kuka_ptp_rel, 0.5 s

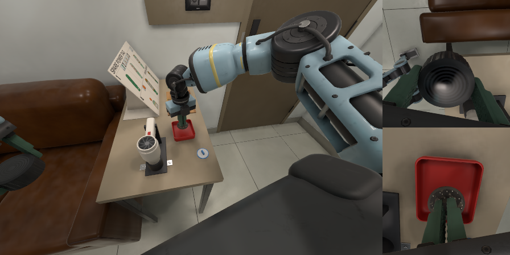R joints 138 21 -127 79 -65 65 40, 592 -155 850, 0 0 -100, 12 -99 0, 5. L joints 141 55 -93 114 106 -98 121, 451 259 1007, 0 1 -100, 87 -49 0, 68. Torso joints 363. Base. Head -23 48. Camera 202 -31 1263, 62 -27 -74, -40 -92 0

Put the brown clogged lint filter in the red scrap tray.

R: PTP_REL {A1 -3.73, A2 -0.69, A3 -0.93, A4 -1.07, A5 -2.11, A6 -3.07, A7 0.46}
R: GRIP(0.5)
L: PTP_REL {A1 0.02, A2 0.04, A3 0.02, A4 0.06, A5 0.01, A6 -0.01, A7 0.03}
L: GRIP(58.3)
